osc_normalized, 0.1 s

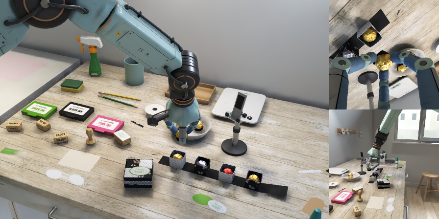R 614 48 99, 15 28 -95, 36 88 32, 27, tips 0 -23 146, 18 10 146, -18 10 147. Camera 243 -721 740, 32 77 -55, 93 -38 1

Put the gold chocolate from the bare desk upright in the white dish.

[0.085, 0.129, 0.000, -0.016, -0.005, 0.012, 0.82, 0.000, 0.000, 0.000, 0.000, 0.000, 0.000, 0.000, 0.000, 0.000]
